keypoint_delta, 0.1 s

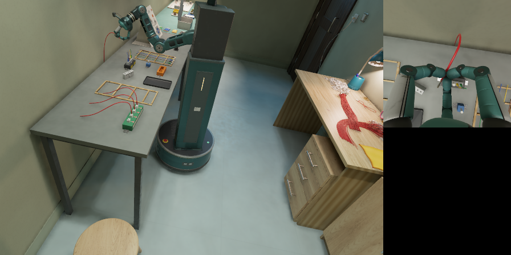R -422 606 1653, -48 88 -1, 43 24 87, 5, tips 0 -13 136, 7 4 136, -10 6 136. Base. Camera 1620, 10 62 78, 99 -16 0

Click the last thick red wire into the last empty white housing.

R500500500502501504498499495t500502499i496495495m502501499
